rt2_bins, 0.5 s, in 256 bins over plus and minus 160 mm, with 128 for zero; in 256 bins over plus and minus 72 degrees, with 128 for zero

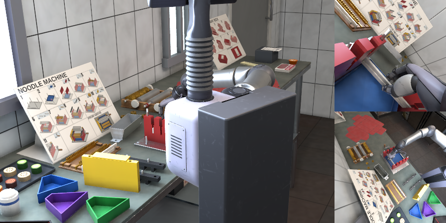R 571 -311 57, 2 0 -100, 95 31 2, 5, tips 12 31 105, 20 48 106, 5 49 104, -9 36 47. Base. Camera -725 722 714, 73 -59 -35, -63 -77 -3

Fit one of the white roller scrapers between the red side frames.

0 128 128 128 128 128 128 211 126 116 131 129 137 130 129 136 130 128 128 128 128 128 128
